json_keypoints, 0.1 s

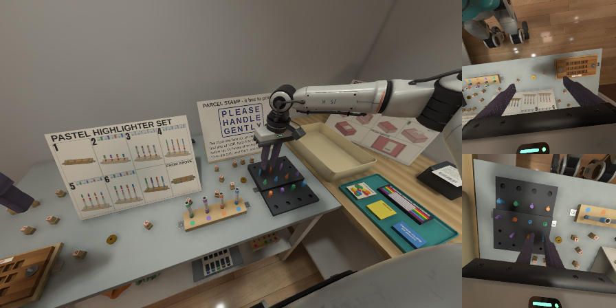R 493 -295 884, 0 1 -100, 2 100 1, 26. L 380 315 1093, 0 0 -100, 0 100 0, 128. Base. Head -19 42. Camera 149 -27 1313, 70 -24 -67, -33 -95 0
{"right": {"points": [493.4, -296.2, 1004.4, 492.4, -318.2, 884.2, 493.2, -272.5, 884.5]}, "left": {"points": [379.7, 314.8, 1212.6, 379.6, 388.7, 1092.5, 379.9, 240.7, 1092.6]}, "base": [0.0, 0.0, 0.000], "head": [-0.332, 0.734]}

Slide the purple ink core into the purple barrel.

{"right": {"points": [503.3, -342.1, 995.8, 502.5, -364.7, 875.8, 503.3, -319.0, 875.9]}, "left": {"points": [379.7, 314.9, 1212.9, 379.6, 388.8, 1092.9, 379.9, 240.8, 1093.0]}, "base": [-0.1, 0.1, 0.000], "head": [-0.329, 0.733]}
